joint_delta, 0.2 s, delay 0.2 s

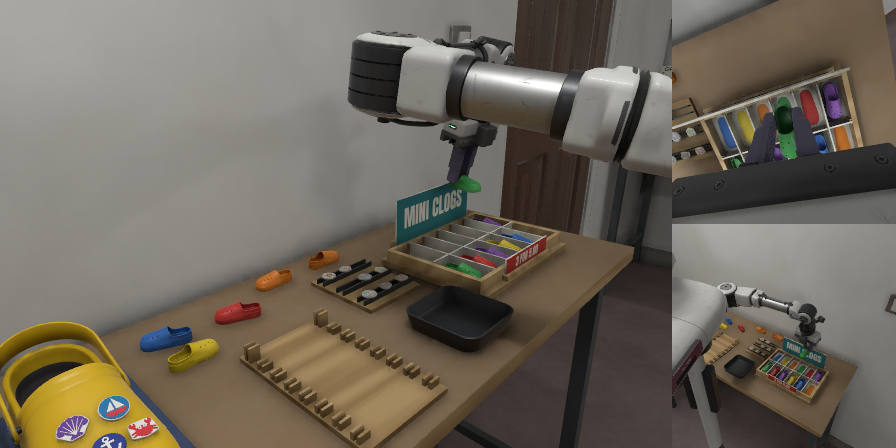R joints 3 98 88 103 -84 -87 -79, 578 -433 149, 22 -12 -97, -46 -89 0, 21. Torso joints 624. Base. Camera 403 514 385, 40 -85 -33, -91 -41 -3

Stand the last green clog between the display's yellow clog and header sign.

R500448558519567523419480 B500500500
